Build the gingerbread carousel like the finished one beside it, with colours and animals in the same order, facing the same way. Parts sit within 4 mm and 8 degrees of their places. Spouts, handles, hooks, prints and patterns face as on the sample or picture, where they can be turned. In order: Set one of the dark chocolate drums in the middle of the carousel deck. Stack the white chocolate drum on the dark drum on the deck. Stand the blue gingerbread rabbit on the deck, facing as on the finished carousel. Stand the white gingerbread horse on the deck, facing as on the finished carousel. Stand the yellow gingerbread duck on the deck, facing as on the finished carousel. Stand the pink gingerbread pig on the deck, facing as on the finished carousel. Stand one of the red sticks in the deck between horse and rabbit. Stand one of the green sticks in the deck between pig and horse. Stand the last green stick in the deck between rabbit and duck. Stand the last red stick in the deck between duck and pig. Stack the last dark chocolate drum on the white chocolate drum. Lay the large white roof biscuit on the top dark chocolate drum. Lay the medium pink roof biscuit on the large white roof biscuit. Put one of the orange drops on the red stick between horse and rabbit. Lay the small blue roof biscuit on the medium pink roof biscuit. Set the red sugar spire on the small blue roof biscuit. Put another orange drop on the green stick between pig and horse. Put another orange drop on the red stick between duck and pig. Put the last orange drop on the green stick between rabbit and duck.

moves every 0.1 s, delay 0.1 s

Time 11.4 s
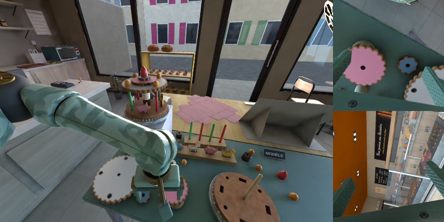C532 R601527241494488401462592491110e547492278 L495607294500600501400500501110e428526301 E500532

R499504497500504500500
R499506496499506500500
R499508494499508501500
R497510493499510501500
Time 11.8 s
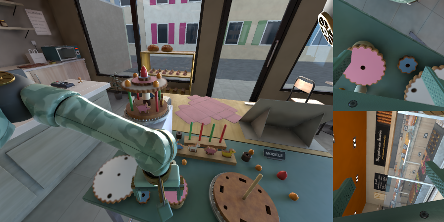C532 R600530240487487402462592493110e549494281 L495607294500600501400500501110e428526301 E500532

R496511492498512500500
R496512492497514499500
R495514491497516498500
R494515490497518497500
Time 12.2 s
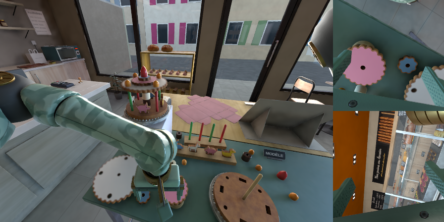C532 R599535237468484407461592497110e556500286 L495607294500600501400500501110e428526301 E500532

R493515490496519495500
R492515490495520494500
R491516489495521492500
R491517489494522490500
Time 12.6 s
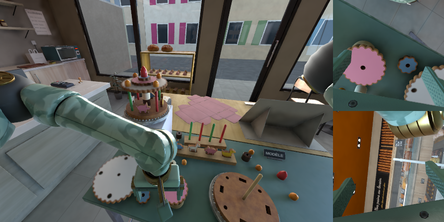C532 R595542233441481422468595501110e568511293 L495607294500600501400500501110e428526301 E500532

R492517489492523487500e535539509
R493517488490523484500e536544505
R494517488489523482500e536546501
R496516486488522479500e537546495
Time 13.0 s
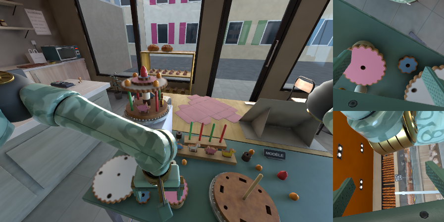C532 R592549228414488450488599496110e583528296 L495607294500600501400500501110e428527301 E500532

R499516484485520475500e537547490
R502515482483519472500e538546484
R505512478481516470500e538545477
R509508474479513468500e537542471
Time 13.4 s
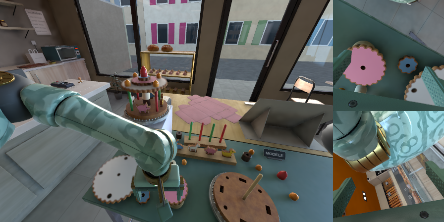C532 R592556220404515478522593471110e600548292 L495607294500600501400500501110e428526301 E500532

R513502470476510467500e536538465
R516494467473506466500e535534460
R518484465471502465500e534528455
R520472466468499465500e532520452
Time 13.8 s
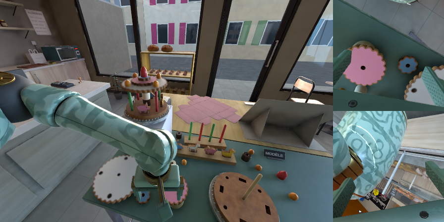C532 R598555207419554476555554436110e615565277 L495607294500600501400500501110e428526301 E500532

R520459469464495466500e529512450
R520447474461491468500e526505450
R518435485459489470500e525496449
R514426499456486473500e521487453
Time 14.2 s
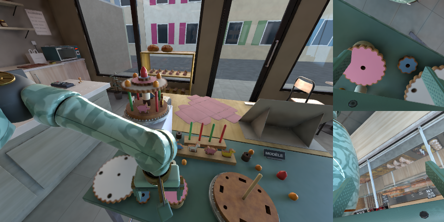C532 R607535195454562436571482432110e628570255 L495607294500600501400500501110e428527301 E500532

R510420514453484477500e517481458
R506420531452483481500e514474463
R502425548452483485500e511469469
R499435563452482489500e508467476
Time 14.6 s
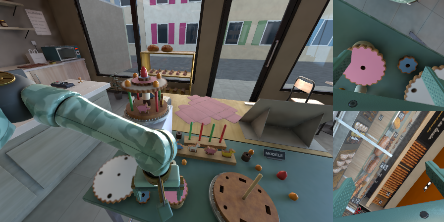C532 R611500205489511401567427484110e636561236 L495607294500600501400500501110e428526301 E500532

R496448574452482494500e504465486
R492462584452484498500e502465494
R489478591452486501500e500465501
R488494596451489503500
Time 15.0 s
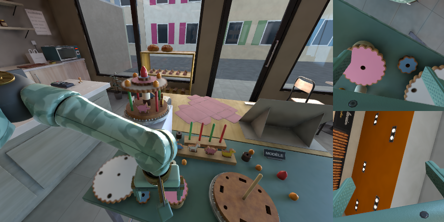C532 R609480240512442419557438553110e638546229 L495607294500600501400500501110e428526301 E500532

R487510601450493505500
R490526605448498506500e492469521
R499540608447503508500e490471526
R512550602449509509500e488476528
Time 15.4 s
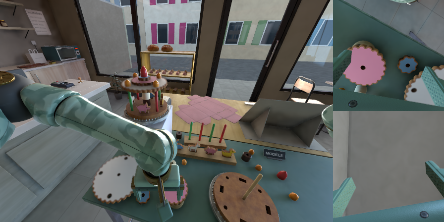C532 R605488285524405483555499583110e636532236 L495607294500600501400500501110e428526301 E500532

R527555591454514510500e487481528
R541555577461519512500e487485527
R551552562468522513500e486487527
R556547547473523513500e486488524
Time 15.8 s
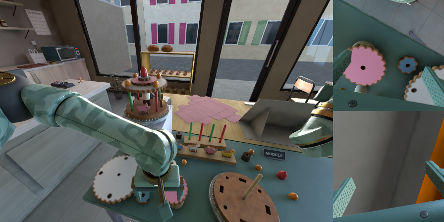C532 R620513322543416534567555550110e631524248 L495607294500600501400500501110e428526301 E500532

R558542532478524514500e486491523
R557537519483525515500e486494522
R553533510487525515500e486497522
R547529503490524514500e485496521
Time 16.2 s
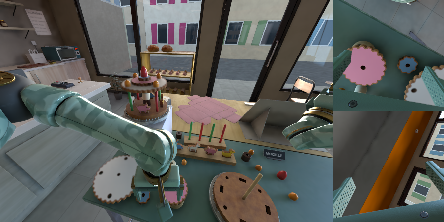C532 R644531334571438535564577506110e625521260 L495607294500600501400500501110e428526301 E500532

R541526497493522514500e485497520
R534523492496521513500e486500519
R528521490498520513500e487501517
R522519489500519512500e487503517
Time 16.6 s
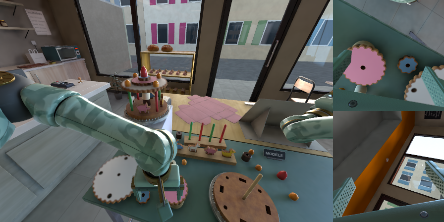C532 R661543332589455513546586480110e618520269 L495607294500600501400500501110e428526301 E500532

R517518488502517511500e487503516
R512516489503515511500e488503514
R508515490504514510500e487502513
R504515490504512509500e489504513
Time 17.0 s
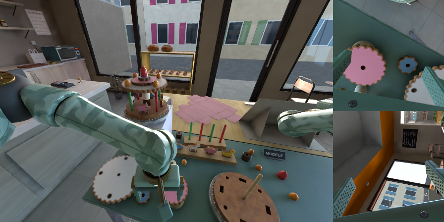C532 R667551328595470490526593473110e613522276 L495607294500600501400500501110e428526301 E500532

R501514492504510508500e491504510
R500513493503509507500e492505509
R499511495503508506500e492504508
R498509496503507505500e493503506
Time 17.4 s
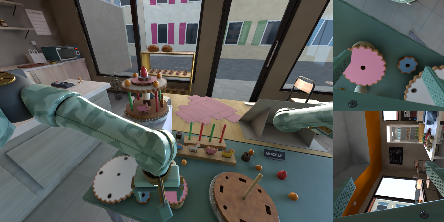C532 R668558325595481474512596475110e608524281 L495607294500600501400500501110e428527301 E500532

R498508496503505504500e494503506
R498506497502504503500
R498504498502503502500
R499503498
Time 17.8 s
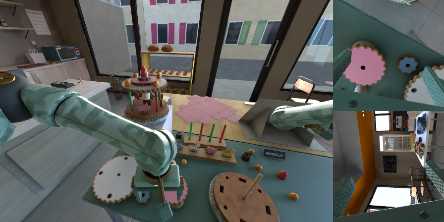C532 R667561324593487466505597478110e606525284 L495607294500600501400500501110e428526301 E500532

R500501499501501501500
hold
hold
hold
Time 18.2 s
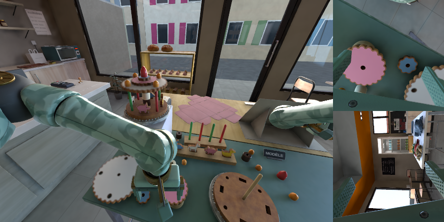C532 R667562324593489465504598479110e605526284 L495607294500600501400500501110e428526301 E500532

hold
R500499499
R500498498
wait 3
R500500499
R502501494500501502500
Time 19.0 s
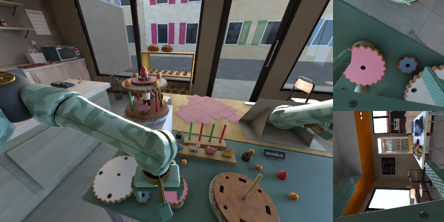C532 R667561323593489465504598479110e606525284 L495607294500600501400500501110e428526301 E500532

R507504483499503508500
R512509470499506515500
R512516459500508521500e528487468
R506524454500507527500e535489456
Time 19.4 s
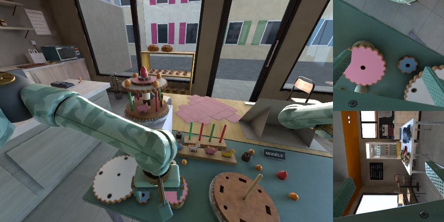C532 R670565314591503459487597479110e610522279 L495607294500600501400500501110e428526301 E500532

R495532454501505533500e537494449
R482538459503502537500e536503447
R468539468505497538500e533512446
R457536480506493538500e528520450
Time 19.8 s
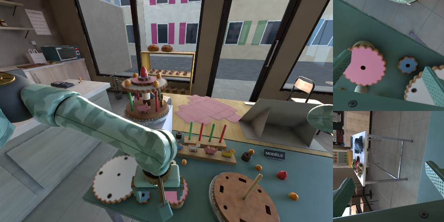C532 R666579296576548457441579483110e625520258 L495607294500600501400500501110e428527301 E500532

R451530490507490534500e522527459
R451521497508489529500
R457513500507489523500
R468507502505491516500
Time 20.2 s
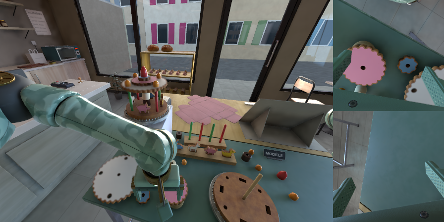C532 R645591292550583474414546479110e635530239 L495607294500600501400500501110e428527301 E500532

R482503501503495508500
hold
R499500500500500501500
hold
